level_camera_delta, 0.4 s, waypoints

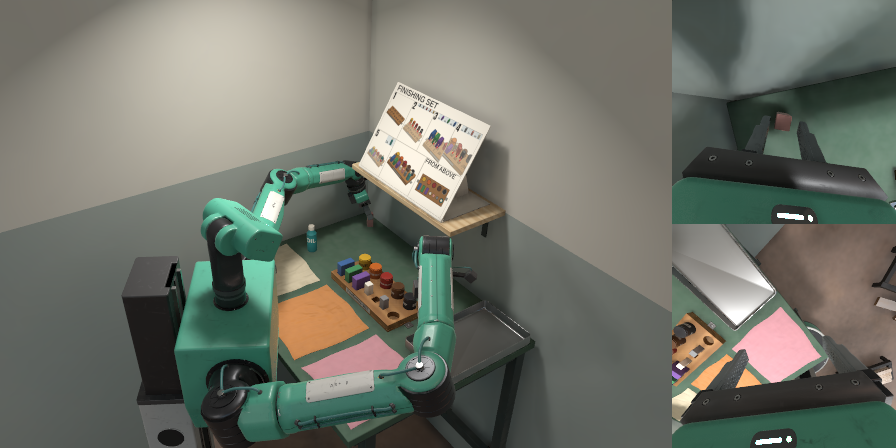R 226 1054 1202, 0 100 0, 5 0 -100, 110. L 114 1262 2049, 34 94 7, 18 1 -98, 41. Base. Camera 1321, -1 54 84, 100 1 0

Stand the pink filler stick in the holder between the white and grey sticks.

R500500500500500500500 L503510501 B500500500
